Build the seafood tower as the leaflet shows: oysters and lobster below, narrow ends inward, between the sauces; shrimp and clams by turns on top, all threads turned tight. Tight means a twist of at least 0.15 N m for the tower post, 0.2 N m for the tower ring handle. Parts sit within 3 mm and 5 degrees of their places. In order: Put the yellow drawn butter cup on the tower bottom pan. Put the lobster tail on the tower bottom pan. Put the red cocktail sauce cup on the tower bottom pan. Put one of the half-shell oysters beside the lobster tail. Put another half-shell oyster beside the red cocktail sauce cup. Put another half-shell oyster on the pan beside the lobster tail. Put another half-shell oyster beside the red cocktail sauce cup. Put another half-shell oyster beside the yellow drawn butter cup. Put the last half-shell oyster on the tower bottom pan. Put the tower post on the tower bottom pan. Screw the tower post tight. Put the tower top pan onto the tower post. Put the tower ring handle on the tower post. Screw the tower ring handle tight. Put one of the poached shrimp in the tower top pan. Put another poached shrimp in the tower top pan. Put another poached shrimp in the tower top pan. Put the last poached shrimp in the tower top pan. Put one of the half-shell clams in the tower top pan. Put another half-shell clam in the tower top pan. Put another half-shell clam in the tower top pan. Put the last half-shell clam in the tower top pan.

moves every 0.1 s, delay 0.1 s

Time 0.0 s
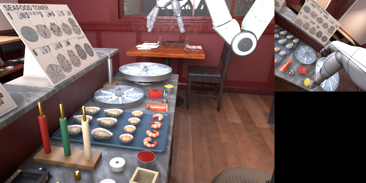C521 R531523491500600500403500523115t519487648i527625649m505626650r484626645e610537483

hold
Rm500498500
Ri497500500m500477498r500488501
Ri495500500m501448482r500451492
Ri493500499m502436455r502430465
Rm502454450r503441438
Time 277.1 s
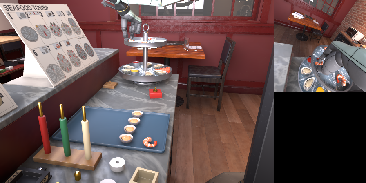C521 R488541556492598516569494572004t520540649i521572651m508553582r487550573e554483488

Rm500499504r500499504
Rm500499504r500499505
Ri500500499m500499504r500499504
R500497500m500500503r500500503
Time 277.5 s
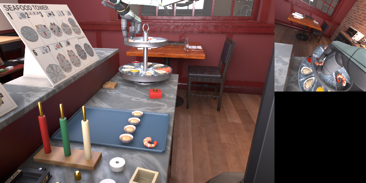C521 R488541556492598516569494572005t519539649i521574651m508552586r487549578e554483488

R500495500t500501500
R500493499m500501501r500500501
R500493499
R500495500
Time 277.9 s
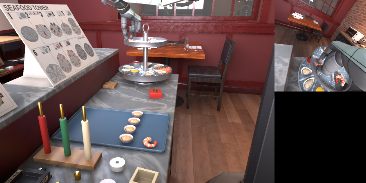C521 R488539556492598516569494572004t520539649i522574650m508552589r487549580e554483487

Rm500500501
hold
hold
R500494499
R499488497500498500500t500498499i499501500
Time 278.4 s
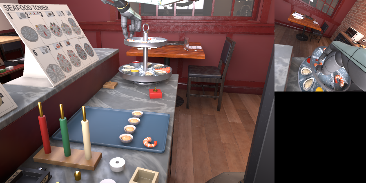C521 R488538556492598516569494572004t520539649i522574650m508553590r487549580e554483487

R495486489500496500500
R491488479500493500500t500498500
R484494465499490499500
R480501453499487499500
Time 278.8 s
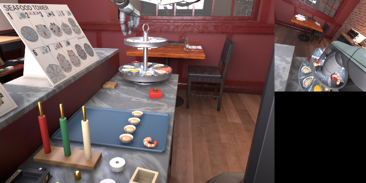C521 R486532551491598516564494576007t519538648i521574650m508553590r487549580e555486484

R478506446499485499500
R480511444499485499500
R483514444499485499500
R485516444498484499500
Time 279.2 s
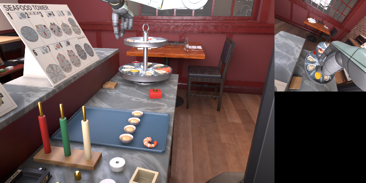C521 R477535528490599512547494588007t519537649i521574650m508553590r487549580e555492472

R488517443498484498500
R490518443499485498500
R493519442499485499500
R496520442499484499500
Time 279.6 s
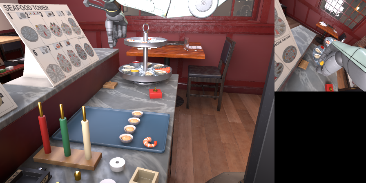C521 R471542503490599508524494597007t519537649i521574650m508553590r487549580e558499460

R499521443499484498500
R502521444499485498500
R505522444499485499500
R508523444499485499500
